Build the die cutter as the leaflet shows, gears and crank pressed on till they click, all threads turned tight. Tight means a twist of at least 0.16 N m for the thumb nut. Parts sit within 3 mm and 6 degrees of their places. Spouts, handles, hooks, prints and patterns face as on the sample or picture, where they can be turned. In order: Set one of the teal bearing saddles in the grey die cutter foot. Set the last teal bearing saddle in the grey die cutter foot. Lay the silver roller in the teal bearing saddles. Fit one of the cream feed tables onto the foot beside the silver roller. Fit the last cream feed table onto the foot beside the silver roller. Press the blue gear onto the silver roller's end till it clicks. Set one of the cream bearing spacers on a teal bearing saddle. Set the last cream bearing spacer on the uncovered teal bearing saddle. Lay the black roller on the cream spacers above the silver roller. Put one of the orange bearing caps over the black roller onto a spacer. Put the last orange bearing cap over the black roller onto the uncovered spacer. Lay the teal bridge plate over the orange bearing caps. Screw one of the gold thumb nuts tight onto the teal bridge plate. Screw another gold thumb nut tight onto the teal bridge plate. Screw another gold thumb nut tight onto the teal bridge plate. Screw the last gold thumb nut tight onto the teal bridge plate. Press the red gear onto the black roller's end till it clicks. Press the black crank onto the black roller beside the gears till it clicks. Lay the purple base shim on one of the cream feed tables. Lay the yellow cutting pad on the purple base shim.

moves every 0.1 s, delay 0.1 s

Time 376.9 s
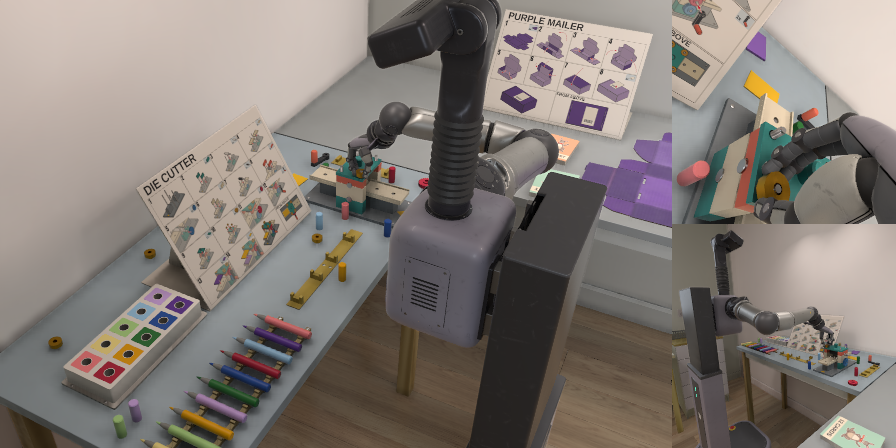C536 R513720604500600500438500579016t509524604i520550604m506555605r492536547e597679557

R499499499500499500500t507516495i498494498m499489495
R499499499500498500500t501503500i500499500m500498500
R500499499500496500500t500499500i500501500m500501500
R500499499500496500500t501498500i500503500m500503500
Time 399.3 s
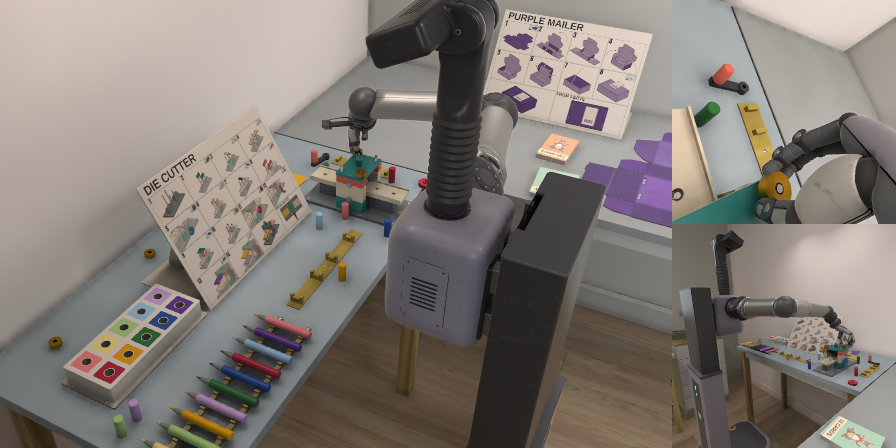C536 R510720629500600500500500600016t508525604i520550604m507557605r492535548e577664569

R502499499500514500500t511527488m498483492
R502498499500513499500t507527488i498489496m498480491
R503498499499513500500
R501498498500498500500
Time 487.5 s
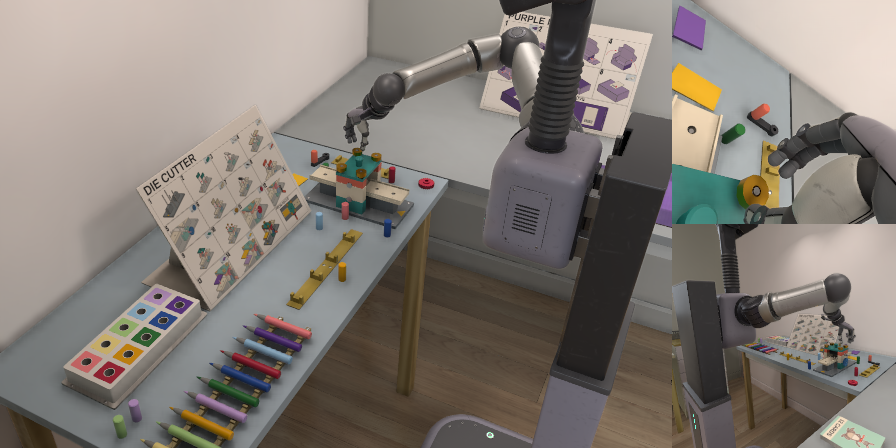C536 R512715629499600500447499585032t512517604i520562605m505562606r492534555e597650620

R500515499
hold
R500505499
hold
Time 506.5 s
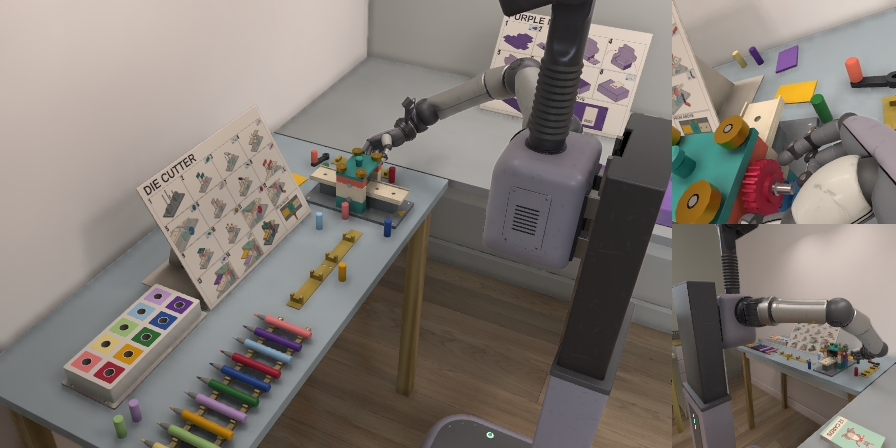C536 R520729632466533412417534545031t513509604i512569605m505537560r492534554e605669622

R509489514t500510500i500491500
R510480517t500503500i500497500
R507475513t501510499i501491499m500500499r500500499
R504475507t500504500i500494500m500499500r500499500
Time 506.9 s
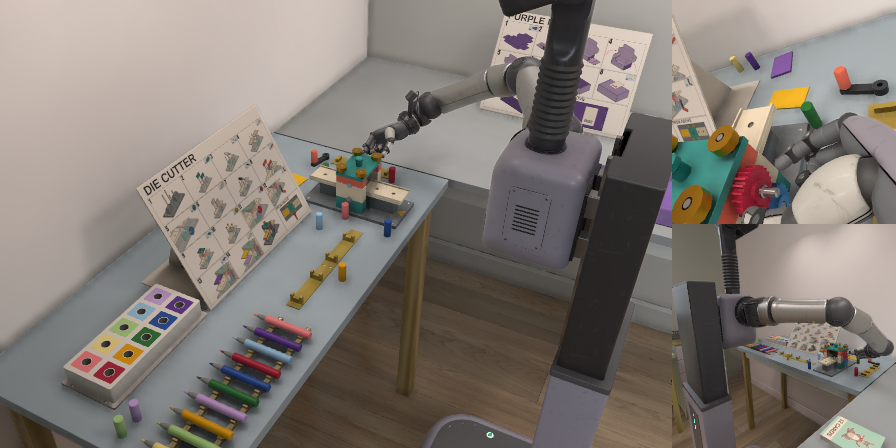C536 R523726637466533412417534545023t513515605i513564605m505537562r492534555e606668622

R501481502i500495500
Rt500499500i500499500m500500501r500500501
Rt500508498i501492498m500500499r500501499
Rt500502500i500499500m500501500r500501500
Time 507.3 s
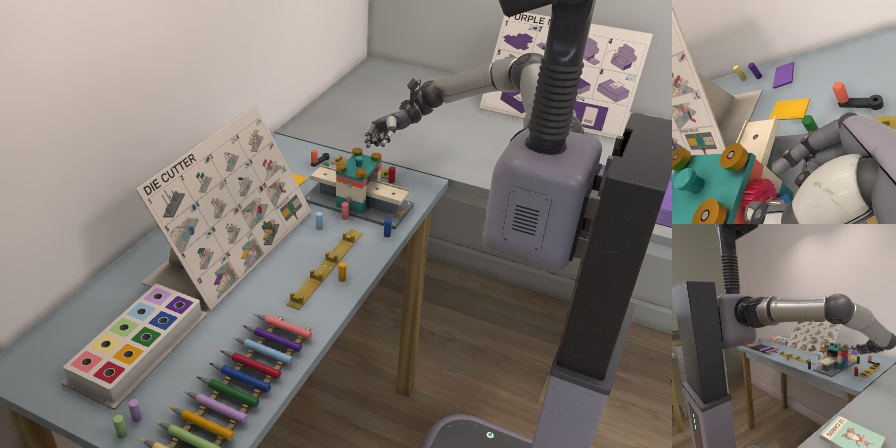C536 R523720638466533412417534545016t513519604i513559605m505536562r492534556e608666622

Rt500505499i500494499m500500499r500500499
Rt500498501i500502501m500500501r500500501
Ri500503501 B501500500
B507501500
Ri499502500 B518501500
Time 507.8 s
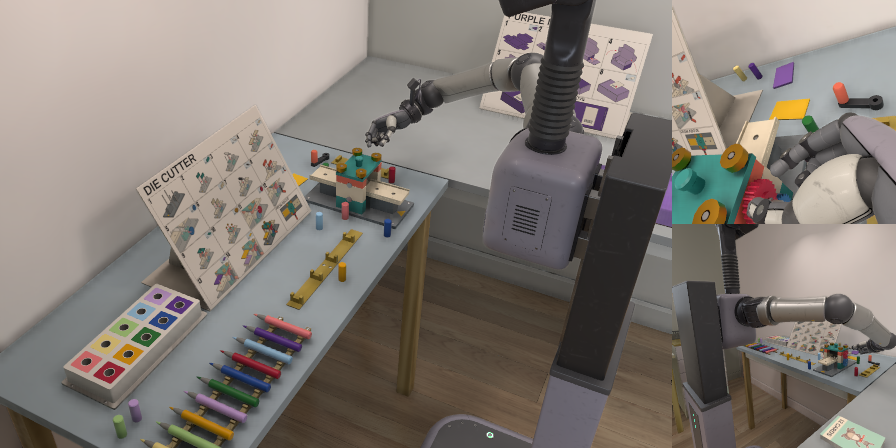C536 R523720638466533412417534545013t513521604i513557606m505536562r492534556e608666622

R498500499 B532502500
B544503500
B554504500
B561505501
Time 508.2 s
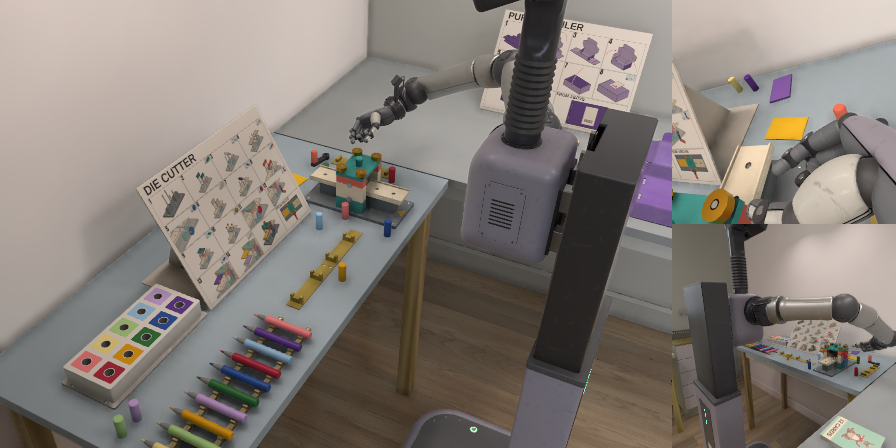C536 R511720644466533412417534545014t513520605i513558605m505536563r492534556e597666627

B566505501
B569505500
B569504500
B565505500
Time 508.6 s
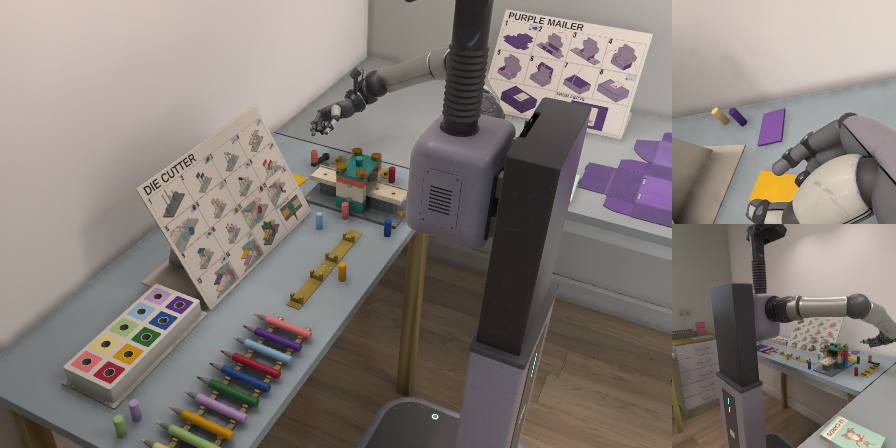C536 R489720653466533412417534545014t513520605i512558605m505536563r492534556e573666637

B560504500
B552504500
B543503501
B531503501
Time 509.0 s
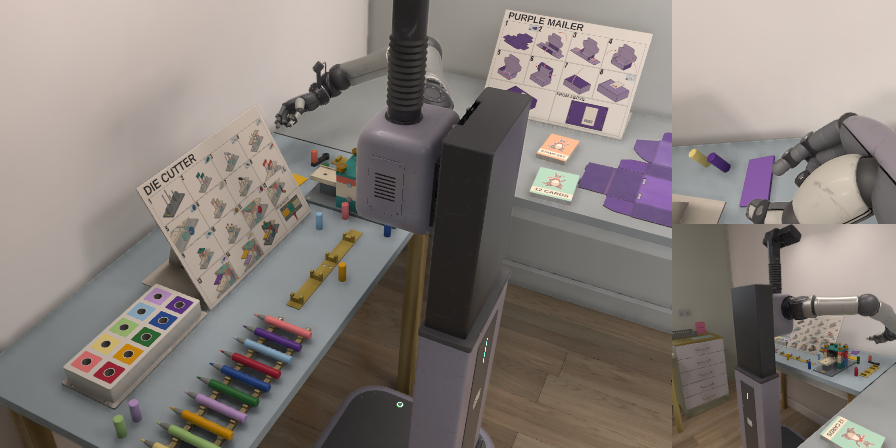C536 R463720664466533412417534544014t513520605i512558605m505536563r492534556e550666647

B518501500
hold
hold
hold
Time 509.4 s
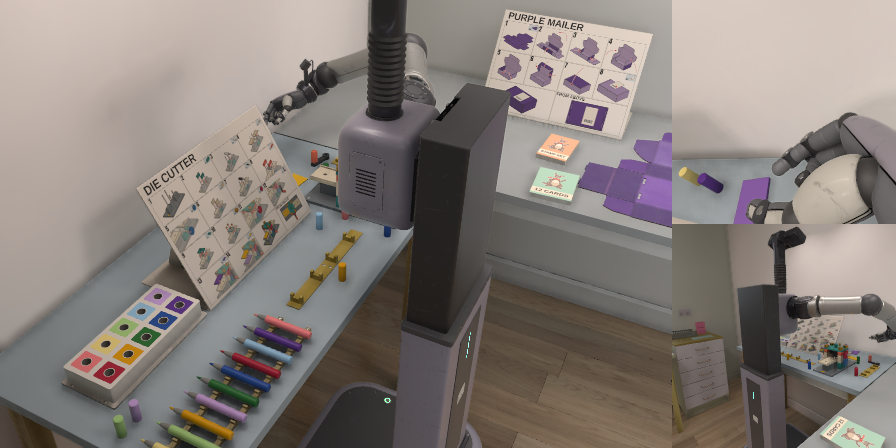C536 R457720667466533412417534544014t513520605i512558605m505536563r492534556e542666651

hold
hold
hold
hold
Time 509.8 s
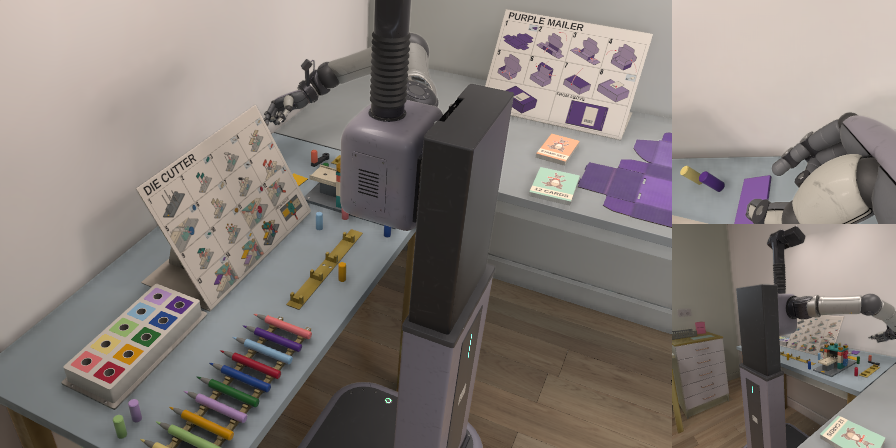C536 R458720667466533412417534544014t513520605i512558605m505536563r492534556e542666651

hold
Ri500501500
Rt500495501i500507501m500501505
Rt500484501i501515501m499508524
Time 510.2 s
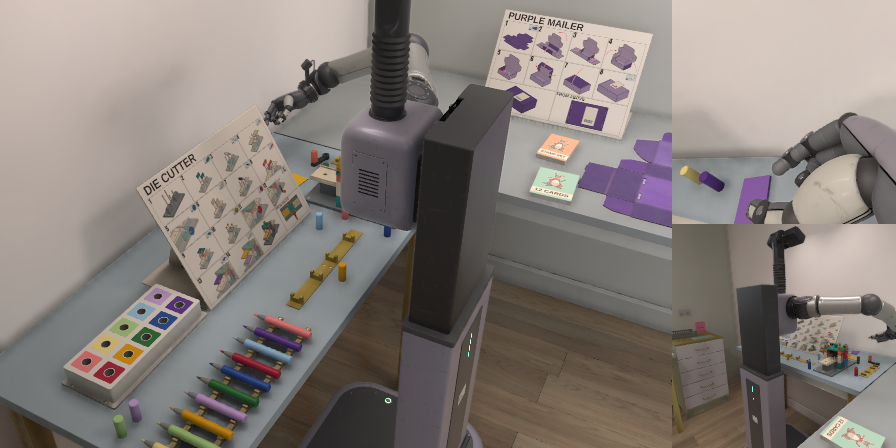C536 R458720667466533412417534545015t513520605i513559605m505536563r492534556e542666651

Rt500475500i504523500m498530539
Rt500478499i505523498m498544534
Rt500483497i505515498m501543517
Ri504507498m502524503
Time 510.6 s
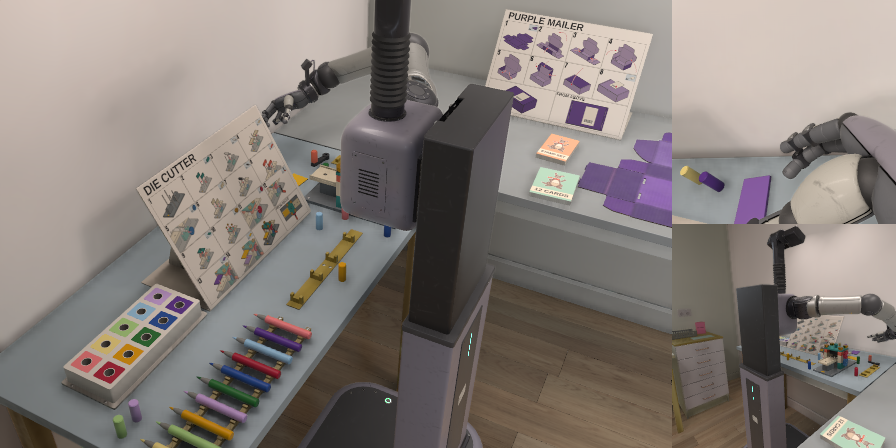C536 R458720667466533412417534545070t513495605i517585605m503571604r492534556e542666651

Rm502513500
hold
Rt500502501i501500500m500499500
R501498499501498499500t500514501i500493500m500489500
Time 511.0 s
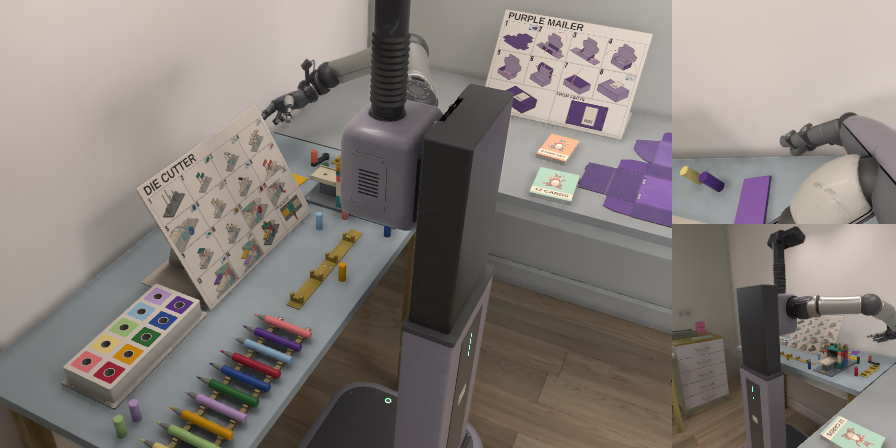C536 R458720667466533412417534545081t513489603i519586605m505589605r492534556e542666651

R503497500502494497500t500516501i500490500m500488500
R506496501505488495500t500511500i500491499m500488500
R509496501507482493500i500491499m500488500
R511497501511476492500t500502499i500489500m500488500
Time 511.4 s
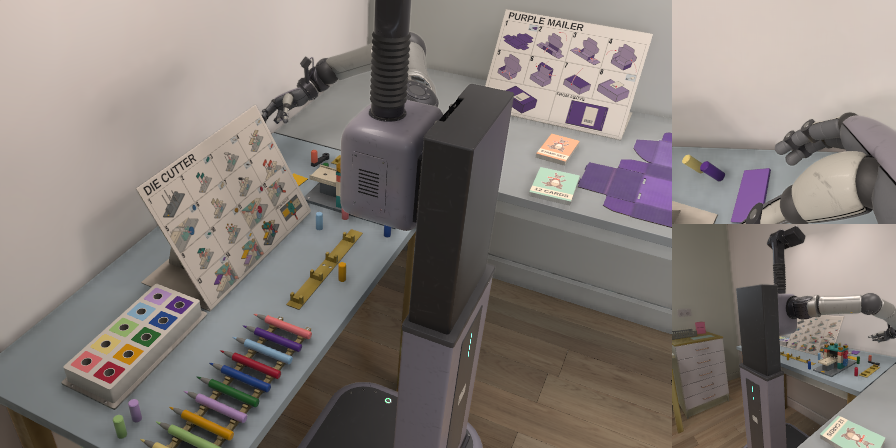C536 R459719667474537411415535539058t512505607i520575605m505575605r492534556e540665651

R512498501514471491500t500502498i500488500m500488500
R513500501517468492500t500509499i500488500m500489500
R513500501518466494500t500510500i500495500m500495500
R513501500518466497500t500511500i500496500m500496500
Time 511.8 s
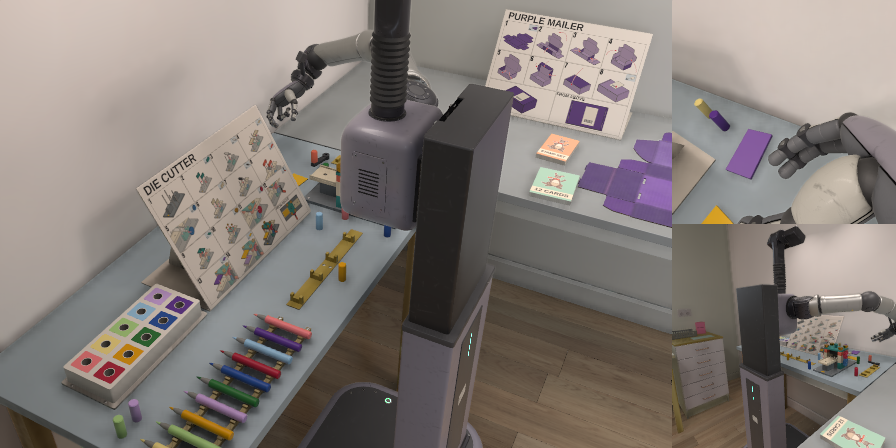C536 R464720668507552415409539516038t512510604i520560605m505560606r492534556e530663651

R512501499519466499500t500501500m500498499
R512501498519466502500t501507499i500494499m500494498r500500498
R512501498519466504500t500502500i500499500m500499500r500499500
R512501498517466506500t501508499i500497500m500497500r500500499
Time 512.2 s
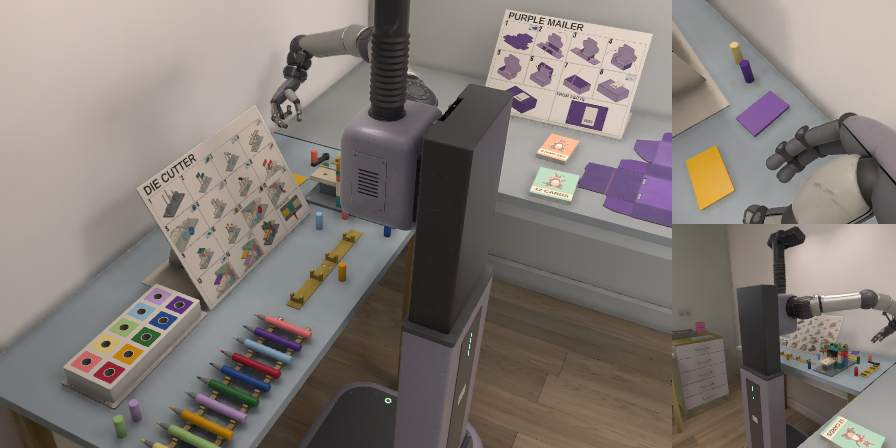C536 R469721669537568437409539488026t513518604i520556605m505556604r492534555e522661649

R512502498516466508500t500502500i500502500m500502501r500500501
R513502498515466511500
R513502498514466513500
R514503498512466515500
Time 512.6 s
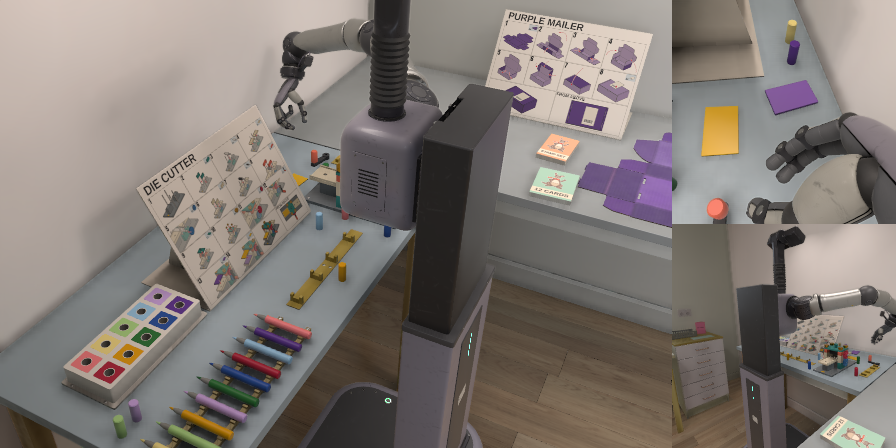C536 R474722670548582468415535460024t513521604i520557605m505557605r492534556e524656649

R514503498510466515500m500501500
R515503498508466516500e526503503
R514503499506466517500
R515503499504466517500
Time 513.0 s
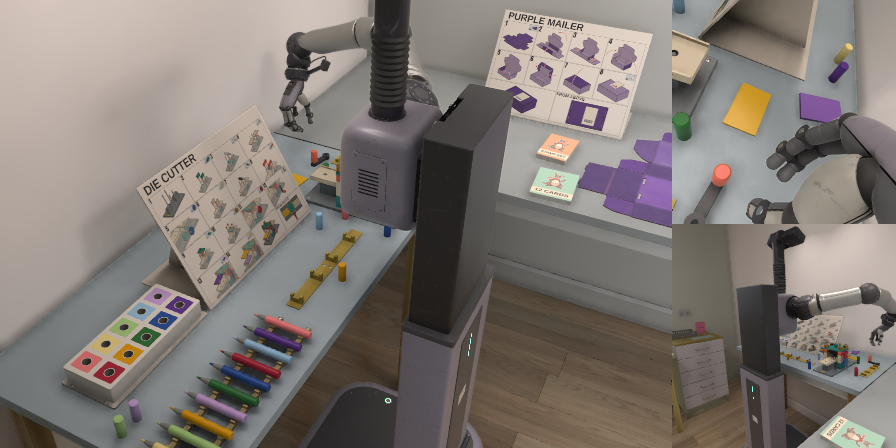C536 R478724670540592496431527433025t513521604i520558605m505558605r492534556e531654650

R515504500502466517500
R515504500500466517500
R515505500498466517500
R516505501496466517500
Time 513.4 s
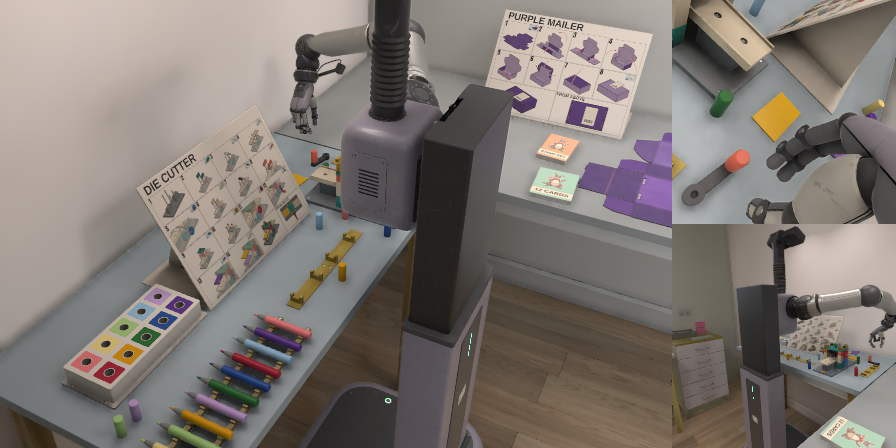C536 R483726671519598510458517411025t513521604i520558605m505558605r492534556e539657650

R516506502495465517500
R516507503494466516500
R515507503493468514500
R513507502493473511500
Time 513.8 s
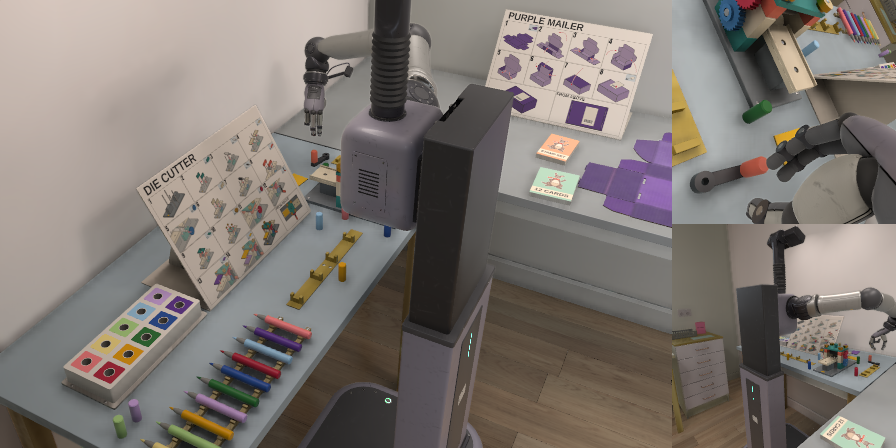C536 R487728672496600507493507400025t513521604i520558605m505558605r492534556e543660650

R509505501494479508500
R505503500496486505500
R503502500
R501500500
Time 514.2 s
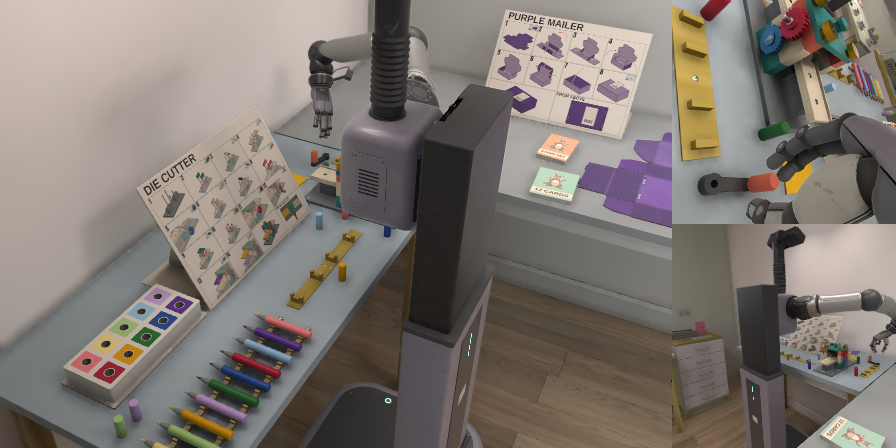C536 R490730672487599498516500401025t513521604i520558605m505558605r492534556e541661651

hold
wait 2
R500500498e499496500
R502506497
R503512496
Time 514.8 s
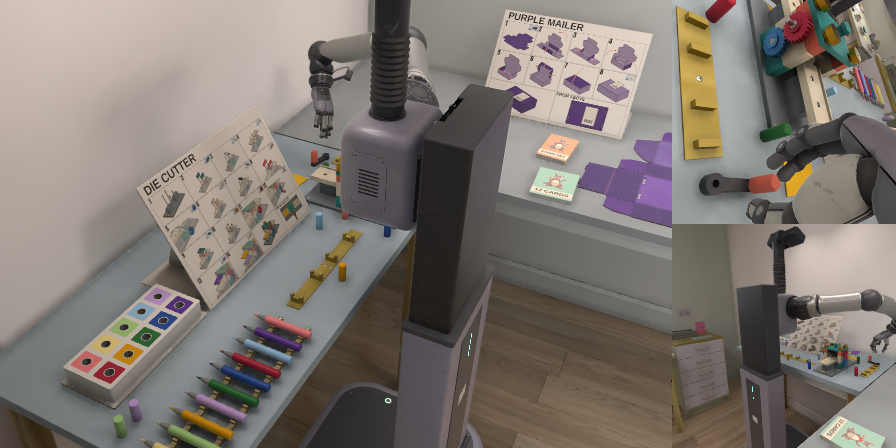C536 R490730673486599498517500402025t513521604i520558605m505558605r492534556e540661651

R505517496
R505515496
R503510497
hold
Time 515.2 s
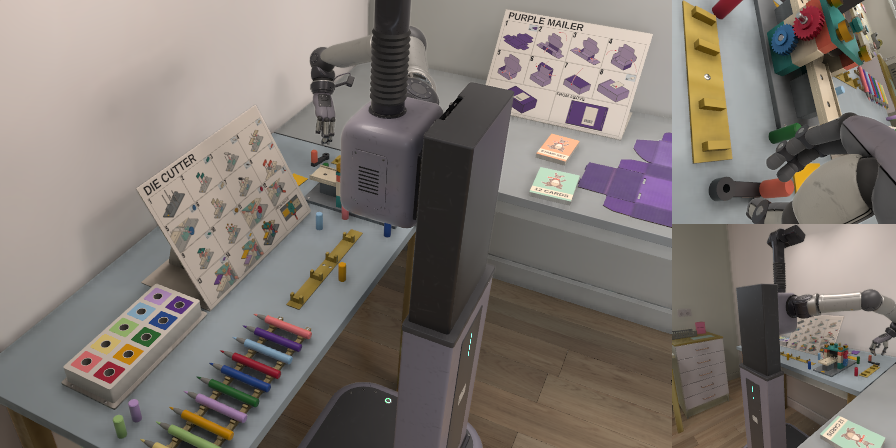C536 R491735672486599498517500402025t513521604i520558605m505558605r492534556e540662651

R500501499
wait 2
R500500499
R500502499
R500505499
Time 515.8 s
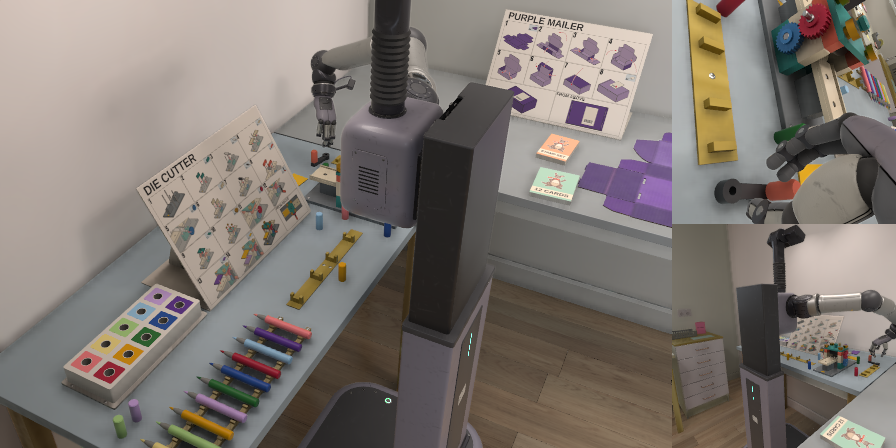C536 R492736672486599498517500402025t513521604i520558605m505558605r492534556e540662651

R500506499
R500506499
R500506499
R500506499
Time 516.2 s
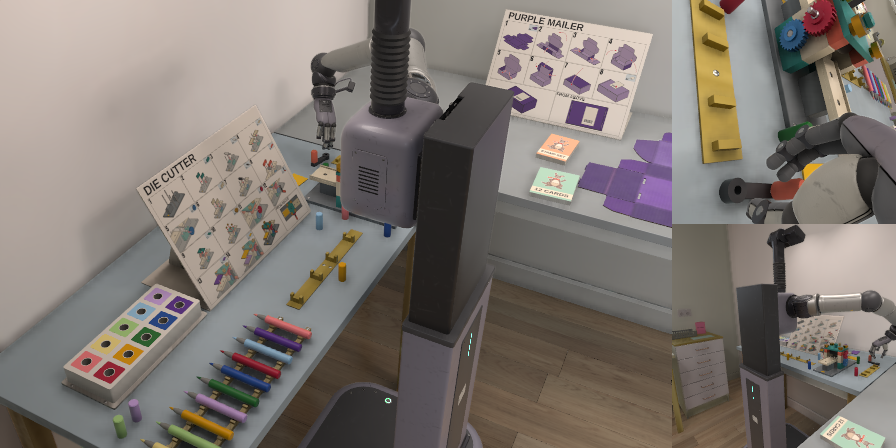C536 R492738672486599498517500402025t513521604i520558605m505558605r492534556e539663651

R500506499
R500506499
R500505499
R500506499
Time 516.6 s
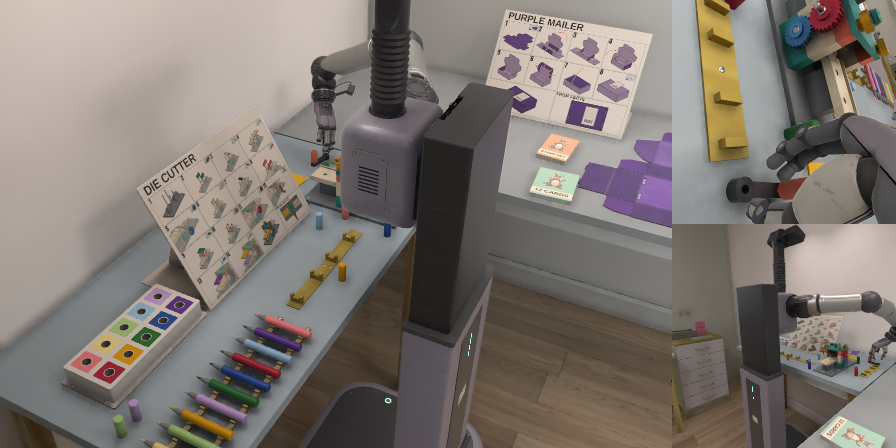C536 R492741672486599498517500402025t513521604i520558605m505558605r492534556e538663651

R500506499
R500506499
R500506499
R500506499
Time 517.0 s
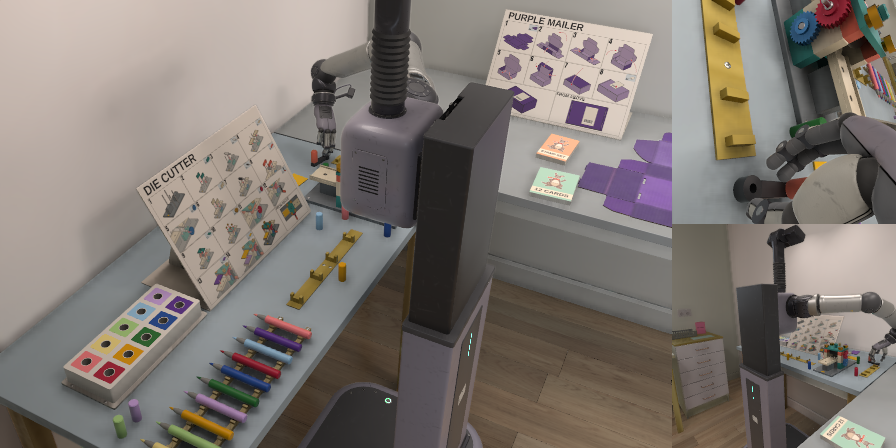C536 R492743672486599498517500402025t513521604i520558605m505558605r492534556e537664651

R500506499
R500505499
R500505499
R500506498
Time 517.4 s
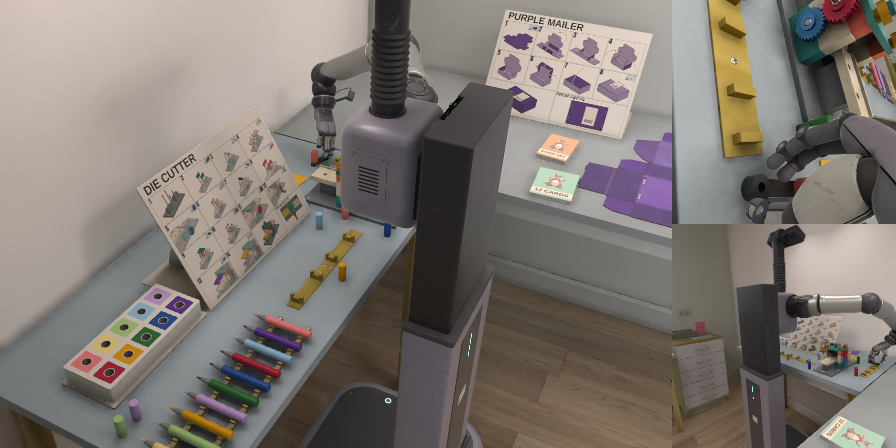C536 R492745672486599498517500402025t513521604i520558605m505558605r492534556e536665651

R500506498
R500499499
hold
hold
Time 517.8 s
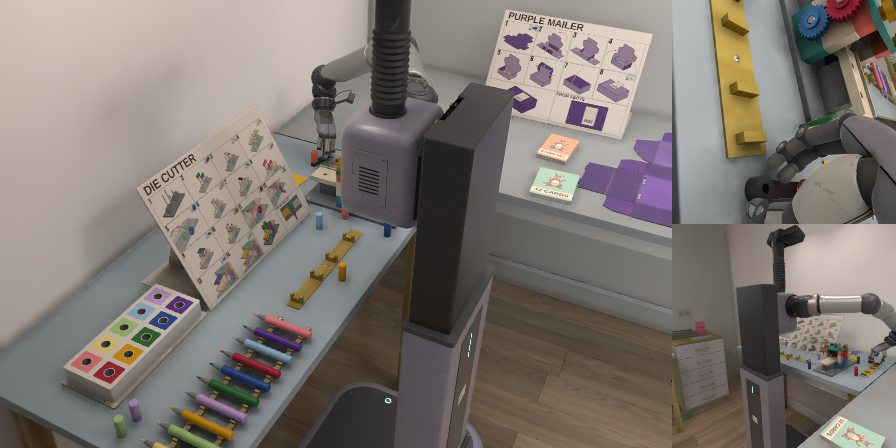C536 R492746671486599497517500402024t513521604i520558605m505557604r492534556e536665651

Rm500501501
Rm500501501
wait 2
R500500499500497499500
R499499499501492498500
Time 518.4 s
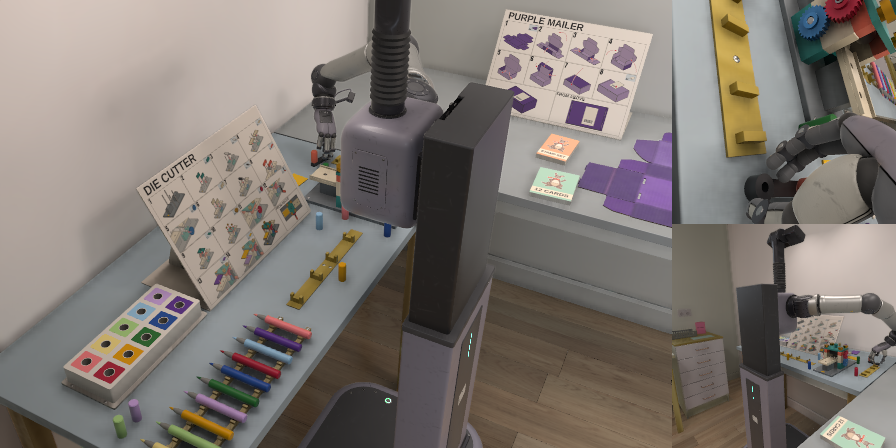C536 R492746671486599498517500402025t513521604i520558605m505558605r492534556e536665651

R499499499501486497500
R499498499502482496500
R499498499502480495500
R499497499502480495500
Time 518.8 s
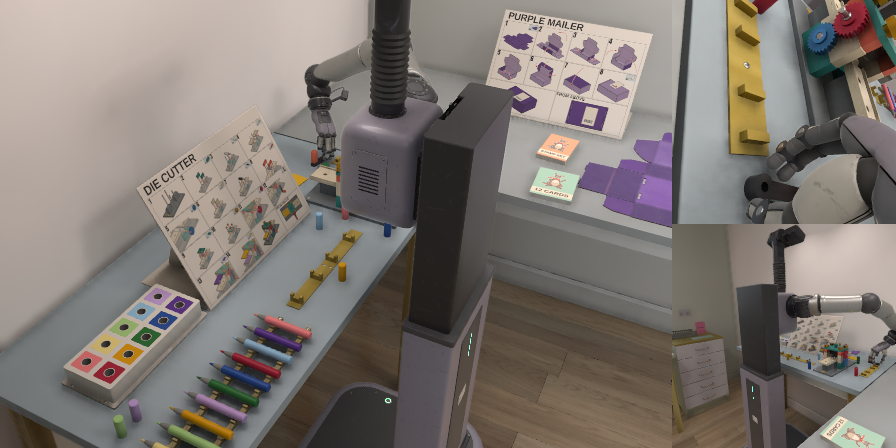C536 R492746671490599497533500405025t513521604i520558605m505559606r492534556e532665651

R499499499502484496500m500499499
R499502499501489497500
R500504499
R500506499
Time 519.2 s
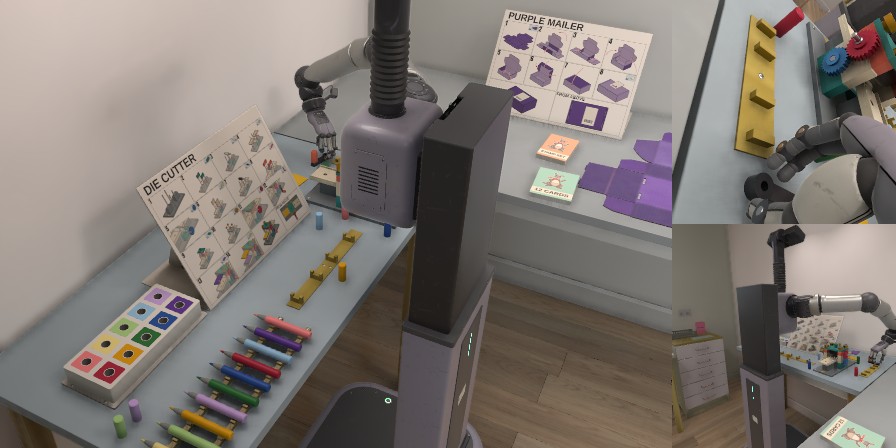C536 R492746671495600497549500413025t513521604i520558605m505558605r492534556e527664650

R500505499
hold
hold
hold
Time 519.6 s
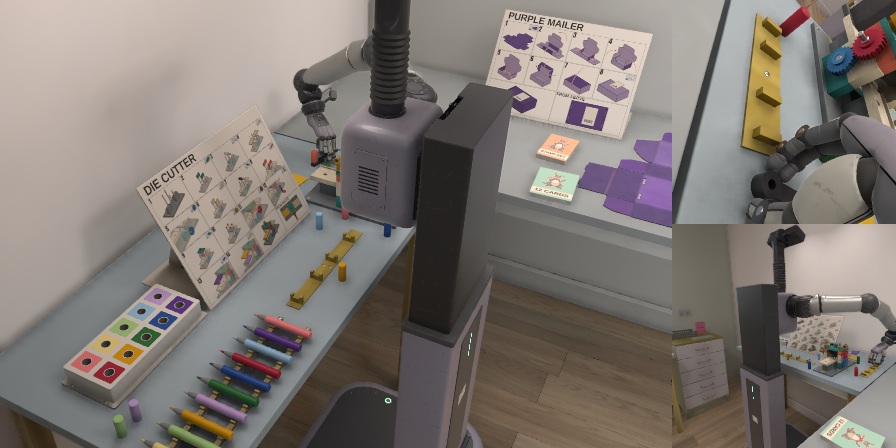C536 R492748671496600497549500413024t513521604i520558605m505558605r492534556e526665650

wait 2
Rt500504500i500496500m500496500
hold
Rt500504500m500496500
Rt500504500i500496500m500496500
Rt499499500i500496500m500501500
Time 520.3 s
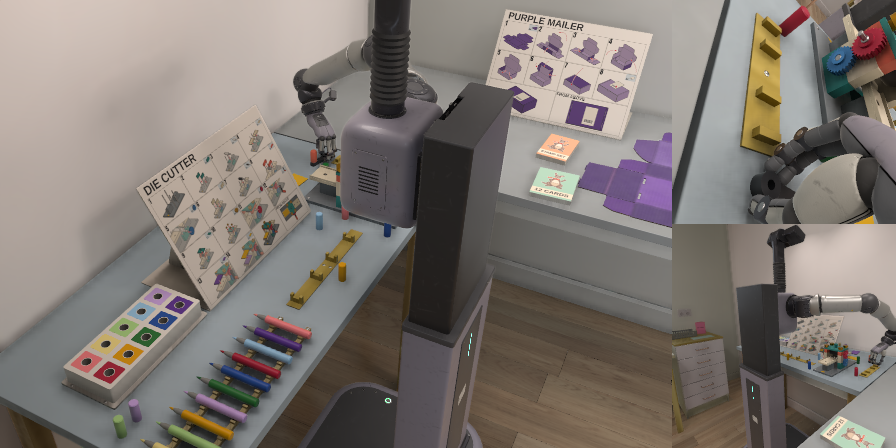C536 R491748671496600497549500413018t513524604i520554605m505554605r492534556e526665650

Ri500496500
Rt500502500i500501500m500498500
Rt501512497i500498499m500494498r500500498
Rt502519494i499495498m500491497
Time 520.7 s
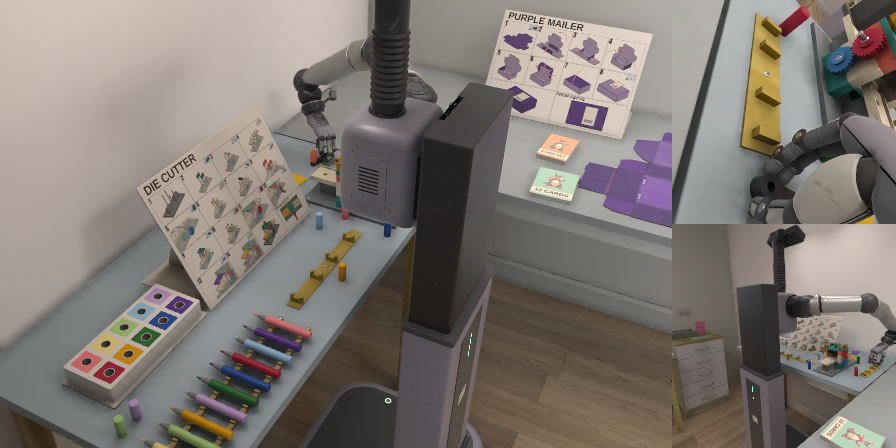C536 R492748671496600497549500413017t513523605i520552605m505554605r492534556e526665650

Rt502520493i499491497m499490496r500500497
hold
Ri498491497r500500498
Ri498491497m500490496r500500498
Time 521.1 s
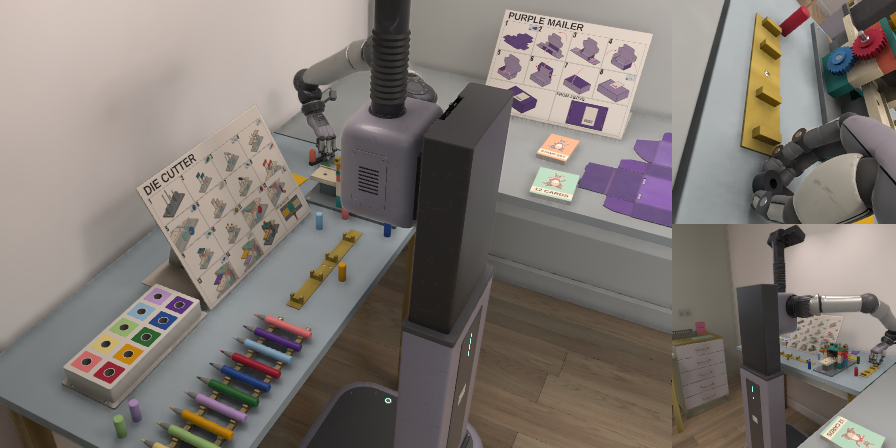C536 R492748671496600497549500413013t514527604i520551605m505553605r492534553e526665650

Rr500500498
hold
Rm500491496r500500498
R500497499
R501488499
R502478498502503500500r500501498
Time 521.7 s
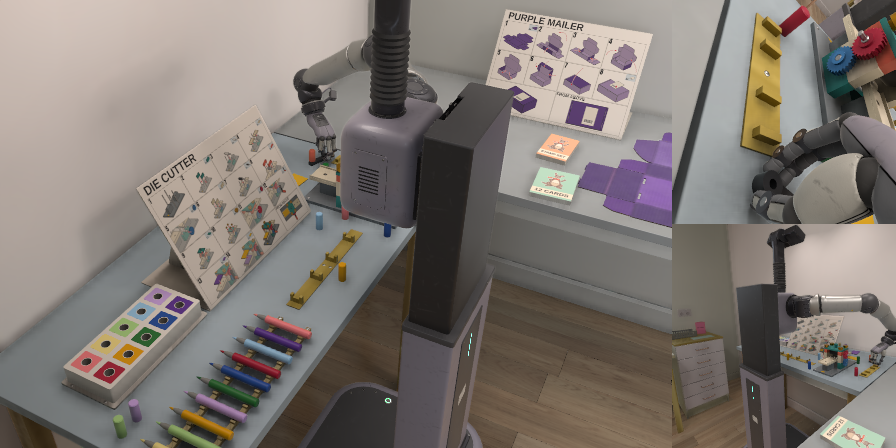C536 R492748671496600497549500413013t514527604i519551605m505552605r492534550e526665650

R505473495506511498500
R507474491510521496500
R509479487513529493500
R510484486514534491500t500517494r500501499
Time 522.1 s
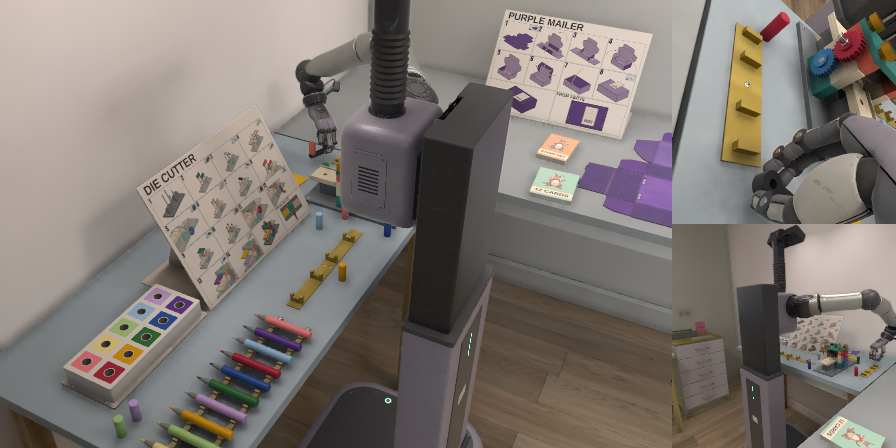C536 R493740671497600503541504409013t514527604i519551605m505552605r492535548e533660651

R510488486514535488500e535498497
R509490487513536487500
R509491488511536485500
R508491489510536484500
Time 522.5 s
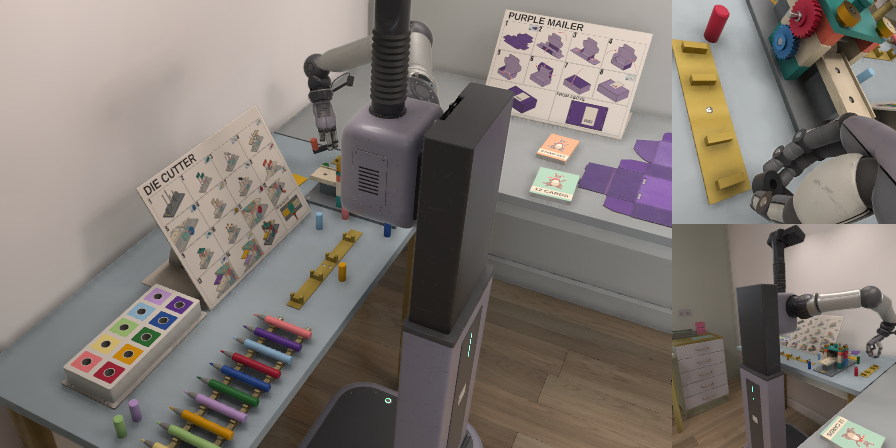C536 R497736667513598517504517402013t514527604i519551605m505552605r492536547e545658650

R509492490508536483500
R508492490506536482500
R508492491504536481500
R508492491502536480500
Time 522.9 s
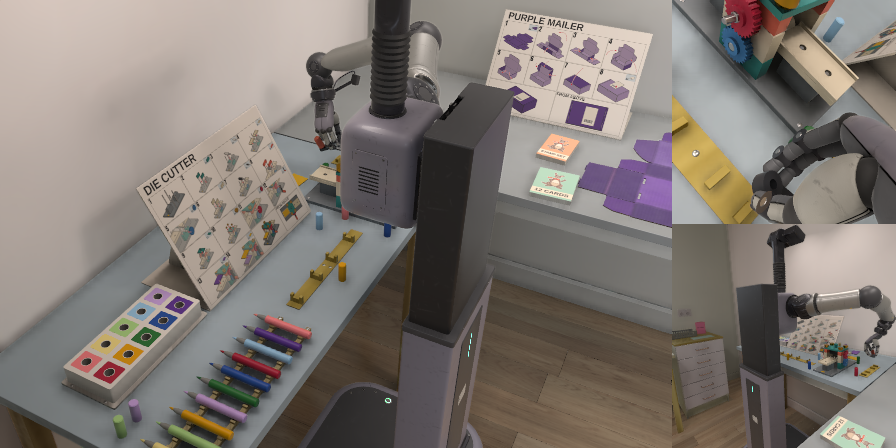C536 R500733664538591517469530410013t513527604i519551605m505552605r492536547e549658649

R508492492499536480500
R509493493497536480500
R510493493494536481500
R511493493492535481500
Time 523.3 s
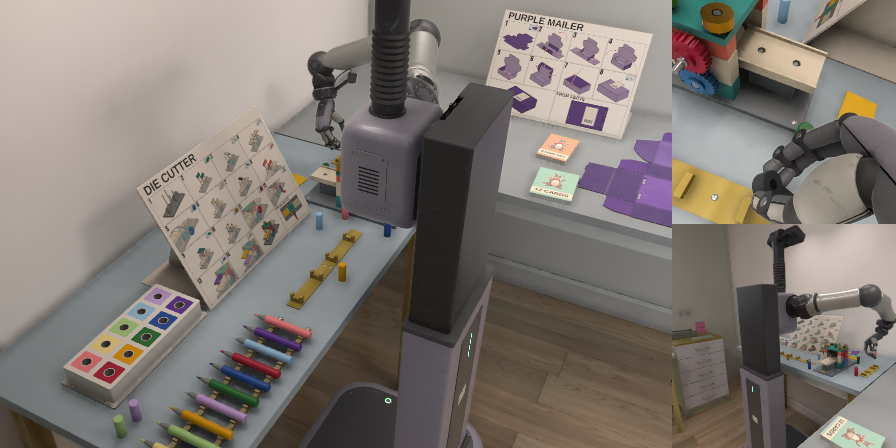C536 R504730661561579496443540429013t513527604i519551605m505552605r492536547e548657649

R511493493489535483500
R512493494487535485500
R513493493485535487500e517514498
R514493493483535489500e524519496
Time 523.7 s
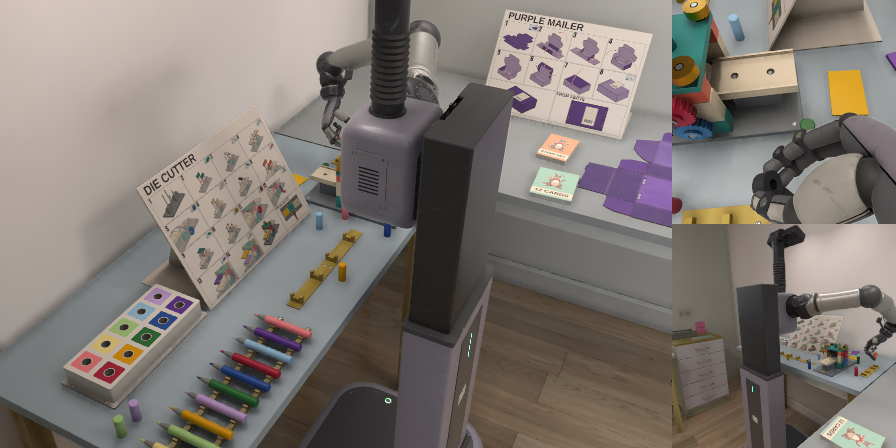C536 R508728657567563461427547451013t513527604i519551605m505552605r492536547e549658649

R515493492481535492500
R516493492480535495500
R516493491480535499500
R517494489480534502500
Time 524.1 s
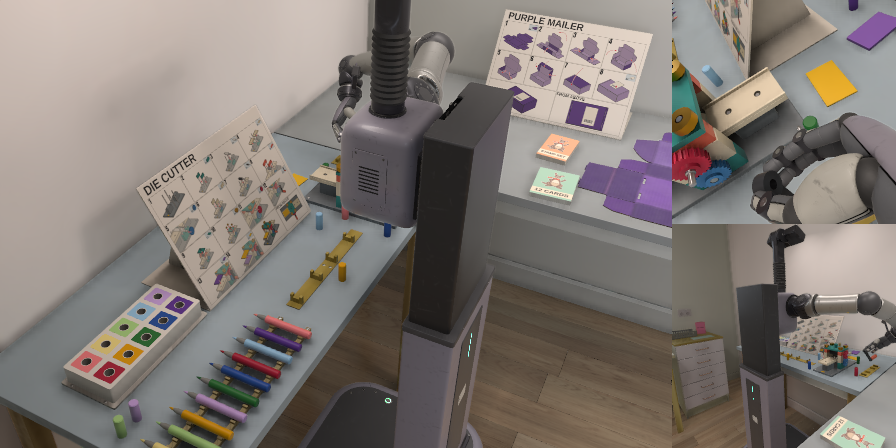C536 R512725654549545426416548473013t513527604i519551605m505552605r492536547e558665647

R518494488480534505500
R520494487481535508500
R522493486483535511500
R523493485486535514500
